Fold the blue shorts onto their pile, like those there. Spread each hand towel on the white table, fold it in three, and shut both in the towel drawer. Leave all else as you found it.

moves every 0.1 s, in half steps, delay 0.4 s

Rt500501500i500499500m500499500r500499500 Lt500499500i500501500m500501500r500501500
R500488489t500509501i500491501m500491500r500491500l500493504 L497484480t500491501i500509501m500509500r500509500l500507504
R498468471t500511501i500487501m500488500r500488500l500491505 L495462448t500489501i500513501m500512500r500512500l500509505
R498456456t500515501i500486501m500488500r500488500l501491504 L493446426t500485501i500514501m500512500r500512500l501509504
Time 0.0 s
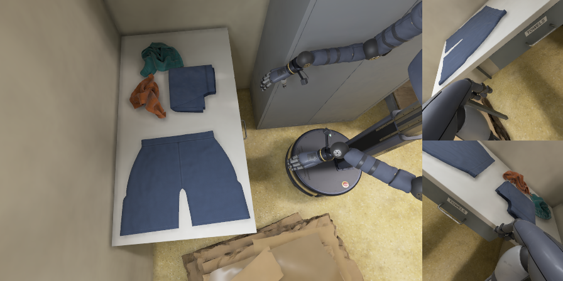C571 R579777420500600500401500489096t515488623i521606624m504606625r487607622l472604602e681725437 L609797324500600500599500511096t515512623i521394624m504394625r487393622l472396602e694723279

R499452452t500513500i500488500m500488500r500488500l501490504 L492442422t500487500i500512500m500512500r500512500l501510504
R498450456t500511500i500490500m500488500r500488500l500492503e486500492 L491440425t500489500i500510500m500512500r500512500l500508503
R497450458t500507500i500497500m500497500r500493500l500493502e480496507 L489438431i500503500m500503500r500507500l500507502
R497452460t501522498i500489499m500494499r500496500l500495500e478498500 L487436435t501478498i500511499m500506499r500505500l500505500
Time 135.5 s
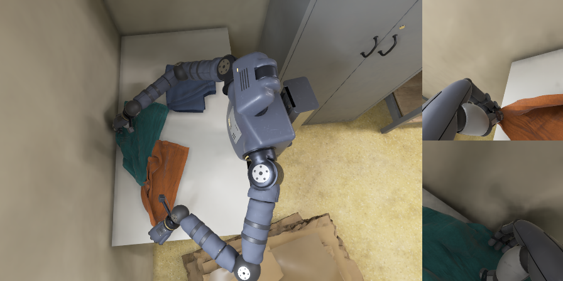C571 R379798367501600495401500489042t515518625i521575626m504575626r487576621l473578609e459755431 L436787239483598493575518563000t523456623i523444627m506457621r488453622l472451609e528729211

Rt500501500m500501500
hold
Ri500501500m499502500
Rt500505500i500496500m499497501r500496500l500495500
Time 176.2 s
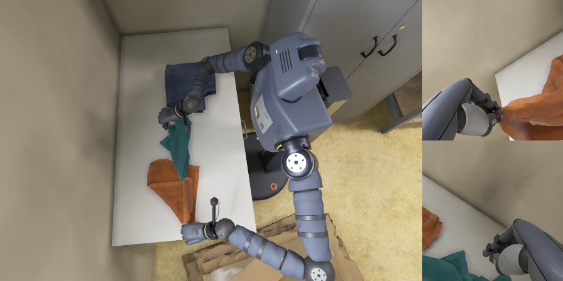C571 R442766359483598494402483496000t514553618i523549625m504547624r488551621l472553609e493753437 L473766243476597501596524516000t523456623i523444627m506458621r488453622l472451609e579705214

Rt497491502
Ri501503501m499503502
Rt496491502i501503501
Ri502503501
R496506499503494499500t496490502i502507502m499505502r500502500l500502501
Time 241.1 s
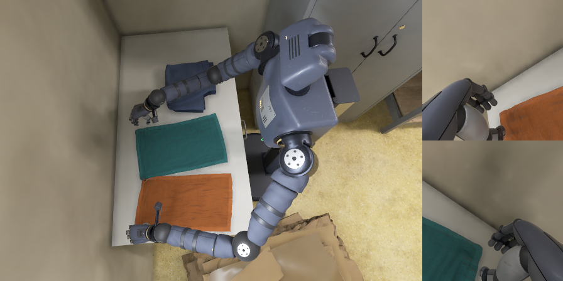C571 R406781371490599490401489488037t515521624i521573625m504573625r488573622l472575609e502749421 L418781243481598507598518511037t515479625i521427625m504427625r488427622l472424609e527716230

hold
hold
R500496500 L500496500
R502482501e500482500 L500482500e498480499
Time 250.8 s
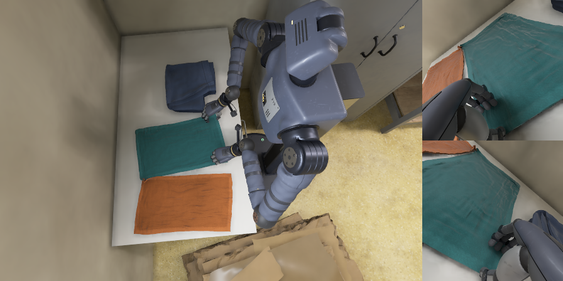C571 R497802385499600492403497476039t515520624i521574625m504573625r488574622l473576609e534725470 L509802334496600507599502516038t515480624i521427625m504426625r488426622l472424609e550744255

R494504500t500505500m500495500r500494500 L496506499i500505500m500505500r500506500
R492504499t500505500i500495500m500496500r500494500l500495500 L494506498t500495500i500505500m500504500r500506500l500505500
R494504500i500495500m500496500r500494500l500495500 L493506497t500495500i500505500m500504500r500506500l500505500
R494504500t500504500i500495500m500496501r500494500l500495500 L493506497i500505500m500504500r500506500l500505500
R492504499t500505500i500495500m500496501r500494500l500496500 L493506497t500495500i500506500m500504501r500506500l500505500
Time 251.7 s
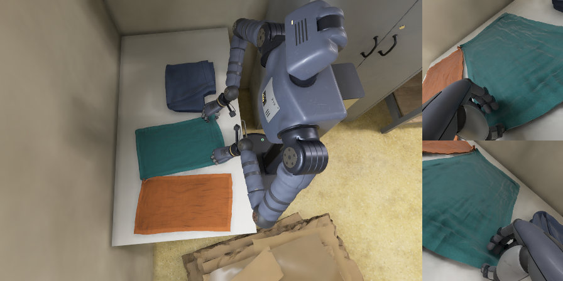C571 R496802385499600492403497476023t515527625i521565625m504564625r488563622l473566609e534725469 L507802333497600507599502516024t515474625i521436626m504434625r487437622l472435609e549744255

R494504498t500505500i500495500m500496501r500494500l500496500 L494506498t500494500i500507500m500505500r500506500l500505500
R494504498t500506500i500494500m500496501r500494499l500496500 L494506498t500493499i500507499m500505500r500505500l500505500
Rt500506500i500494500m500496501r500494499l500496500 Lt500492499i500508498m500505500r500505500l500505500
R497506501501500498500t499507499i500493499m500495500l500496500 Lt500497499m500505500r500505500l500505500
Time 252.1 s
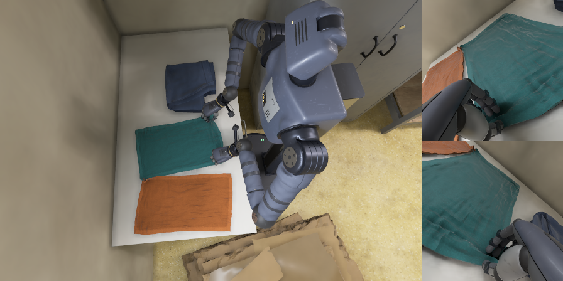C571 R494802385499600492403497476011t515532625i521559626m504559625r488555622l473561609e533725469 L506802333497600507599502516013t515469625i521443626m504440625r487444622l472441609e549744255

Rt499503499i500492498m500494500l500496500 Lm500506500l500505500
Rm500494499l500496500 Lm500507499
Rt501522493i499490496m500495497l500494500 Lt500486497i499504499m500503498
Rt504538483i498482492m500492495 Lt503469488i498513494m500506495
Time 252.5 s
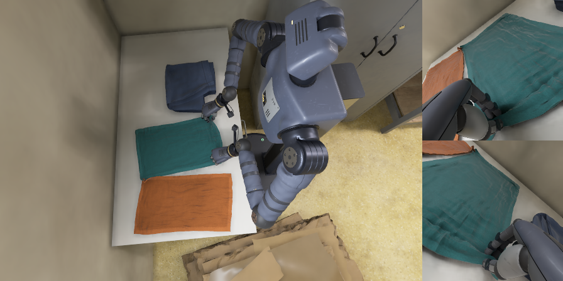C571 R493802384499600492403497476005t515534626i521554626m504554626r487548621l473556609e533725468 L505802333497600507599502516005t515467625i521449626m504445626r487450622l472447609e548743255

Rt506549472i497476487m501489493l500497500 Lt505456477i497521489m501510493
Lt506454474i498525487m501512494
hold
hold
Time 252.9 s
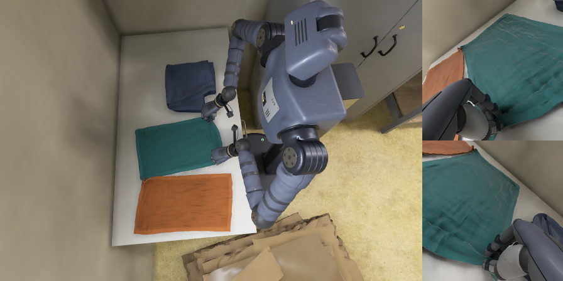C571 R493802384499600492403497476002t516535626i521551626m504552626r488547621l472551609e532725468 L505802333496600507599503516004t515467625i521450626m504447626r487453622l472451609e548743255

Li497527486
R502506501t505546473i497474487m499486493 L498504499t507457475
R500500500 L498498499
R500494500 L498492499
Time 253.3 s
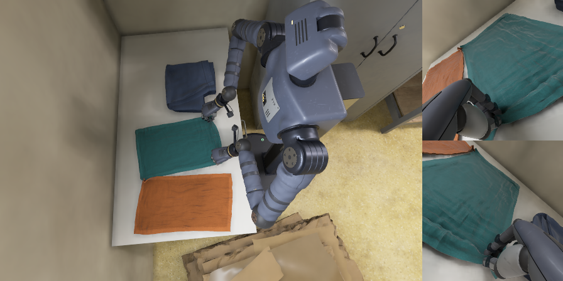C571 R493802385499600492403497477000t517537625i522551626m506553626r488547621l472549609e532725468 L505802333496600507599502516000t515462624i521448626m504450624r487453622l472451609e548743255

R498488499t505547473 L498486499
R498484499 L498482499
R496480500501500498500e488490504 L496480499501500498500
R494478500501500496500t505547472i497474486e484488502 L494478498500500496500
R491476496502500494500e484490502 L490476498500500494500
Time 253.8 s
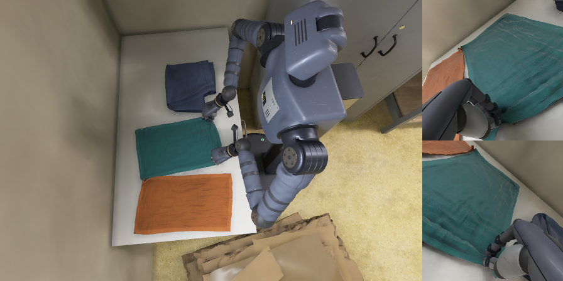C571 R493801385500600493403498477000t517537625i521551626m509553626r488547621l472549609e532725469 L505801333497600507599502516000t514462624i521448626m503450624r487453622l472451609e548743255

R488474497502500494500e485490500 L488474497500500494500
R486472497500500494500 L487472495500500494500
R489472496500500496500 L487472495
R493482497501500496500 L493482497501500498500
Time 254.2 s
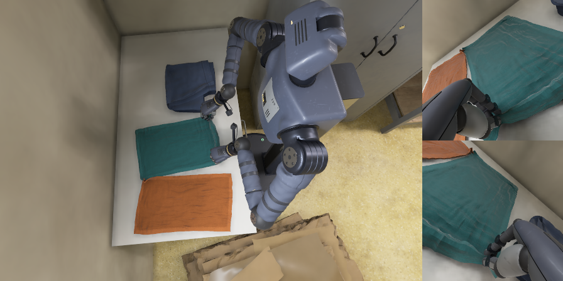C571 R492797384501600493403500477000t517537625i521552626m509553626r488547621l472549609e530723469 L504797333499600507599500516000t514462624i521448626m503450624r487453622l472451609e547743254

hold
R500500500500500500500
R500500500
hold
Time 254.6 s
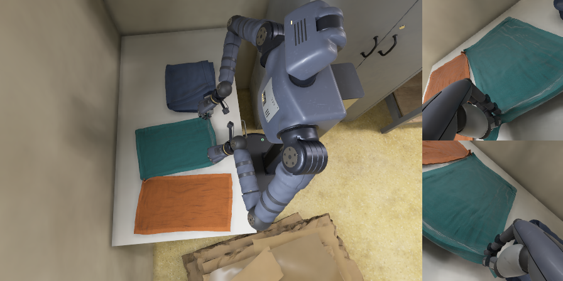C571 R490791384505600494403504477000t517537625i522552626m509553626r488547621l472549609e527721470 L501791332502600507599497516000t514462624i521448626m503450624r487453622l472451609e544741253

hold
L500502500
R498500499
hold
L502500501
hold
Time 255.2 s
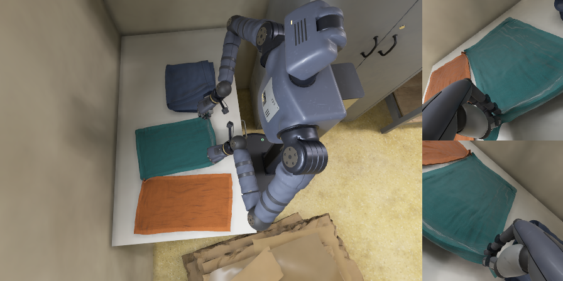C571 R489791384506600494403504477000t517537625i522552626m509553626r488547621l472549609e527721470 L501791332502600507599496516000t514462624i521448626m503450624r487453622l472451609e544741253

hold
hold
R486482497501500496500 L484482496502500494500e480490496
R471464493501500492500 L471464493502498490500e468484494
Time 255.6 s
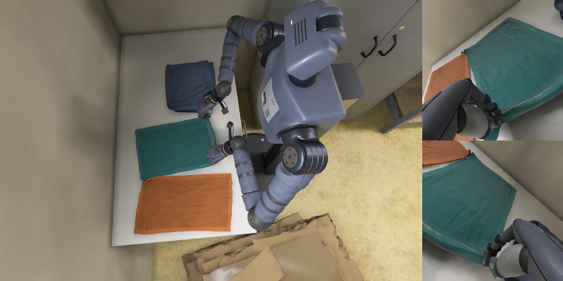C571 R489791384506600494403504477000t517537625i522552626m509553626r488547621l472549609e527721469 L501791332502600507599496516000t514462624i521448626m503450624r487453622l472451609e544741253

R461460489503500488500 L461458489503498488500e465482495
R459464488503500488500 L459464488503498488500
R457470489503500488500 L458470488501498487500
R455474489503500486500 L455474489501500487500
